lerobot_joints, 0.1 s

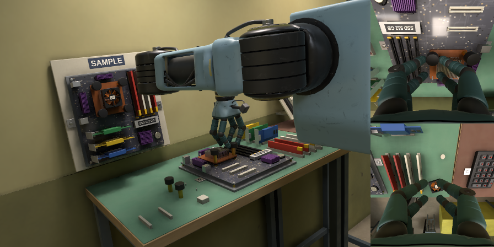R joints 100 82 -96 123 -87 92 -49, 385 -326 126, 0 0 -100, 0 -100 0, 16, tips 19 -16 131, 19 16 131, -19 16 131, -19 -17 131. L joints 89 13 -94 87 -91 85 163, 458 -13 74, 0 0 -100, 1 100 0, 22, tips 18 20 131, 19 -19 132, -19 -17 131, -19 17 131. Torso joints 687. Base. Camera -227 592 350, 82 -54 -22, -57 -82 -11
{"right_j1.pos": 99.6, "right_j2.pos": 82.2, "right_j3.pos": -95.7, "right_j4.pos": 123.5, "right_j5.pos": -87.0, "right_j6.pos": 92.3, "right_j7.pos": -48.8, "right_grip.pos": 14, "right_thumb_x.pos": 18.6, "right_thumb_y.pos": -16.0, "right_thumb_z.pos": 131.0, "right_index_x.pos": 18.6, "right_index_y.pos": 16.3, "right_index_z.pos": 130.9, "right_middle_x.pos": -18.6, "right_middle_y.pos": 16.3, "right_middle_z.pos": 130.8, "right_ring_x.pos": -18.6, "right_ring_y.pos": -16.5, "right_ring_z.pos": 130.7, "left_j1.pos": 89.4, "left_j2.pos": 13.4, "left_j3.pos": -94.5, "left_j4.pos": 87.2, "left_j5.pos": -90.5, "left_j6.pos": 85.1, "left_j7.pos": 163.4, "left_grip.pos": 20, "left_thumb_x.pos": 18.4, "left_thumb_y.pos": 19.7, "left_thumb_z.pos": 131.5, "left_index_x.pos": 18.6, "left_index_y.pos": -18.6, "left_index_z.pos": 131.6, "left_middle_x.pos": -18.6, "left_middle_y.pos": -16.5, "left_middle_z.pos": 131.1, "left_ring_x.pos": -18.6, "left_ring_y.pos": 16.9, "left_ring_z.pos": 130.9, "t1.pos": 686.8, "forward.pos": 0.0, "left.pos": 0.0, "turn_left.pos": 0.0}

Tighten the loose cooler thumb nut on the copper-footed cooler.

{"right_j1.pos": 99.6, "right_j2.pos": 82.2, "right_j3.pos": -95.7, "right_j4.pos": 123.5, "right_j5.pos": -87.0, "right_j6.pos": 92.3, "right_j7.pos": -48.8, "right_grip.pos": 14, "right_thumb_x.pos": 18.4, "right_thumb_y.pos": -16.3, "right_thumb_z.pos": 130.9, "right_index_x.pos": 18.6, "right_index_y.pos": 17.0, "right_index_z.pos": 131.1, "right_middle_x.pos": -18.6, "right_middle_y.pos": 16.0, "right_middle_z.pos": 130.8, "right_ring_x.pos": -18.6, "right_ring_y.pos": -16.0, "right_ring_z.pos": 130.5, "left_j1.pos": 89.4, "left_j2.pos": 11.9, "left_j3.pos": -94.5, "left_j4.pos": 86.6, "left_j5.pos": -90.5, "left_j6.pos": 85.1, "left_j7.pos": 135.2, "left_grip.pos": 3, "left_thumb_x.pos": 18.5, "left_thumb_y.pos": -8.2, "left_thumb_z.pos": 116.4, "left_index_x.pos": 18.6, "left_index_y.pos": 19.4, "left_index_z.pos": 106.6, "left_middle_x.pos": -18.6, "left_middle_y.pos": 19.8, "left_middle_z.pos": 106.9, "left_ring_x.pos": -18.6, "left_ring_y.pos": -18.9, "left_ring_z.pos": 107.3, "t1.pos": 686.9, "forward.pos": 0.0, "left.pos": 0.1, "turn_left.pos": 0.0}
